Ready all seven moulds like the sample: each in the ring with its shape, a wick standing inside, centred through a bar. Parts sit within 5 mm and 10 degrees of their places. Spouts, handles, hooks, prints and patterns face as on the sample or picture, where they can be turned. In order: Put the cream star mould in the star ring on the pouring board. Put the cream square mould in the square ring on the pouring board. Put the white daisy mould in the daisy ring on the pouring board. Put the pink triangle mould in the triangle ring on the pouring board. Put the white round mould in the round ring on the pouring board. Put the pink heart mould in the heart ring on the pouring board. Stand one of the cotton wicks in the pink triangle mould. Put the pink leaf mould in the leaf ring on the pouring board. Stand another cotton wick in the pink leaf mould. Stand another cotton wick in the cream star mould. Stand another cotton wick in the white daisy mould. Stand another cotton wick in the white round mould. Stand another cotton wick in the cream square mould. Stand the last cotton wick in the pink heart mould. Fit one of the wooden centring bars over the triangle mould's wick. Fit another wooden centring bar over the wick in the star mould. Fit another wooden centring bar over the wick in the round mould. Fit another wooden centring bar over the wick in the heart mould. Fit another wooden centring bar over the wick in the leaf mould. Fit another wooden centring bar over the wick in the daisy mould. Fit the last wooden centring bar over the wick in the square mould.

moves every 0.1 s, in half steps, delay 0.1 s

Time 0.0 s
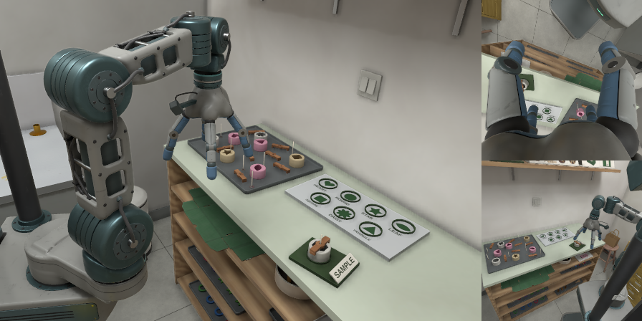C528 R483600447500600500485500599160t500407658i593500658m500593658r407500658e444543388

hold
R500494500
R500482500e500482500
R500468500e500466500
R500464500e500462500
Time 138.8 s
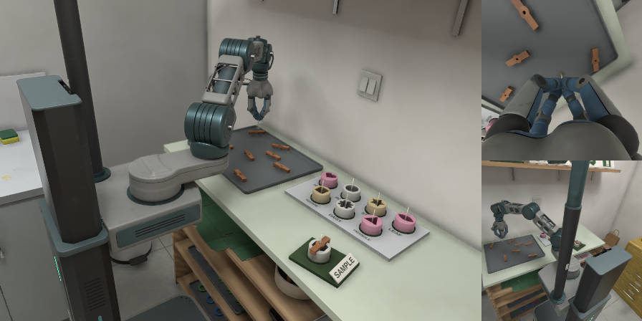C528 R527644613502600506579495562000t500493657i508500658m500510657r492500658e500565545

R567500409496500501500
R567500409
R567500409
R567500409e533488436
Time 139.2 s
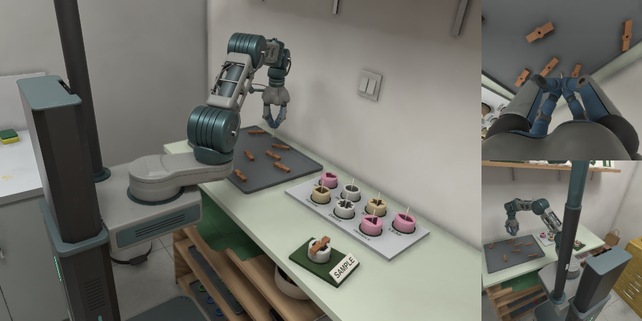C528 R540644596501600505579496562000t500493657i508500658m500510657r492500658e507559531

R567500409498500501500
R567500409
R567498411498500501500
R567500409
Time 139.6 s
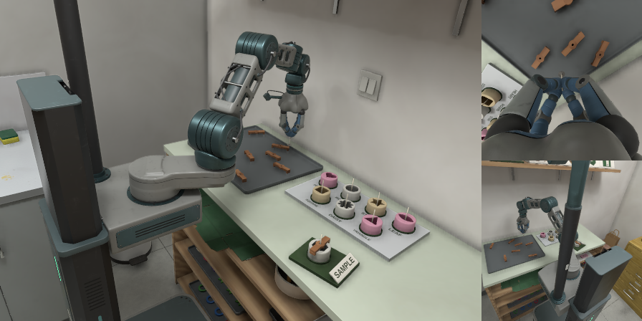C528 R554644577501600504579497562000t500493657i508500658m500510657r492500658e513556518

R568500408498500501500
R568500408
R567500409498500501500
R565502410
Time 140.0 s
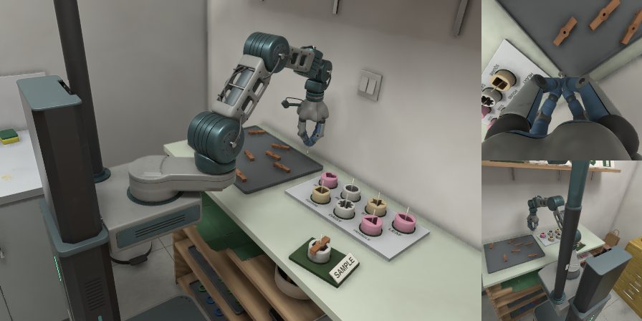C528 R568644558501600503578497562000t500493657i508500658m500510657r492500658e519555507

R562504414498500501500
R557508424
R540514444
R525516465e515512481
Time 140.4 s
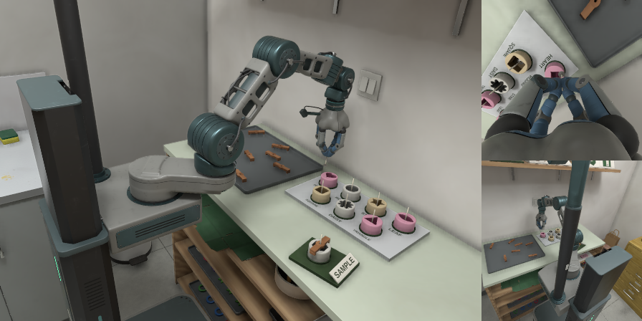C528 R580646541500600503578498562000t500493657i508500658m500510657r492500658e525557500

R511512486
R505506494
hold
hold
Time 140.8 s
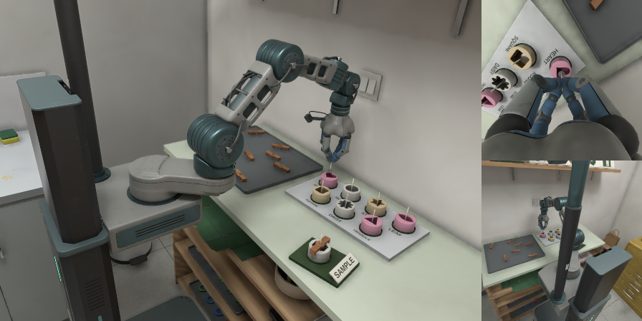C528 R581647540500600503578498562000t500493657i508500658m500510657r492500658e526558498

R500514500
R501532498
R501544498
R499544498
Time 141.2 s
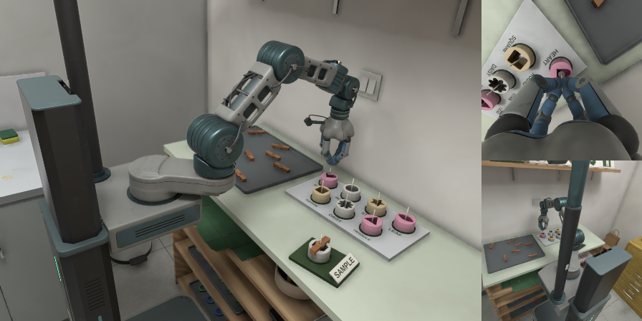C528 R582654539500600503578498562000t500493657i508500658m500510657r492500658e527560499

R498534501
R500524500t500506497i487500493m500488493r513500493
R500512500t500502499i496500498m500496498r504500498
Rt500499500i501500500m500501500r499500500
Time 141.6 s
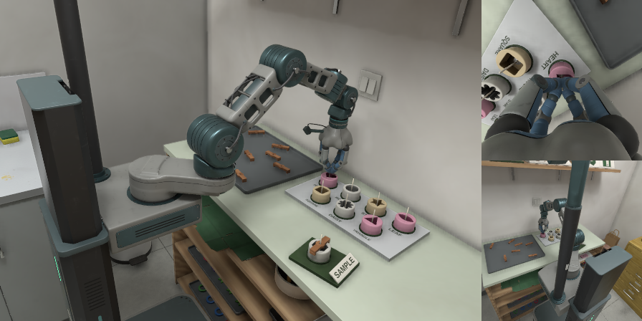C528 R582658539500600503578498562000t500493657i509500658m500510658r491500658e528562500

Rt500497500i503500500m500503500r497500500
Rt500495500i505500500m500505500r495500500
Rt500490500i510500499m500509499r490500499
Rt500492500i507500499m500505500r493500499
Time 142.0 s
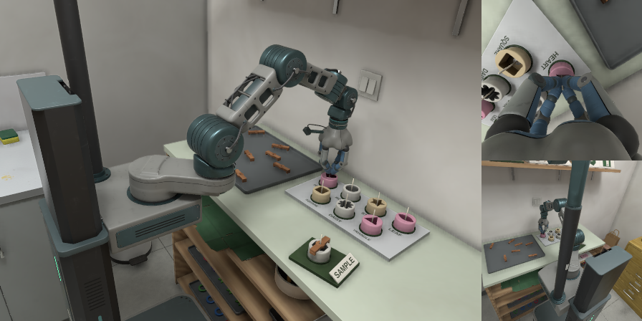C528 R581658540500600503578498562014t500485657i516500658m500517657r484500658e528562500

hold
Ri501500500
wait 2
R500488500
R500474500
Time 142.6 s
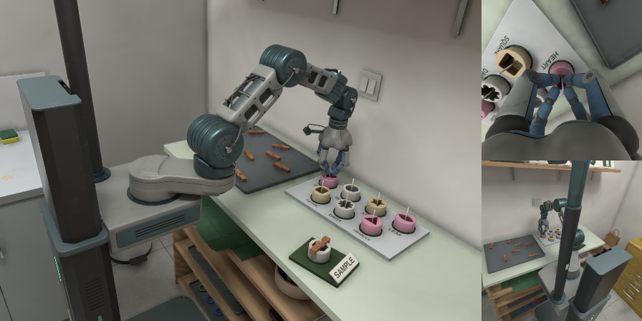C528 R581658539500600503578498562018t500482657i518500658m500518658r482500658e528561500

R500462500
R500458500
R500464500
R500474500
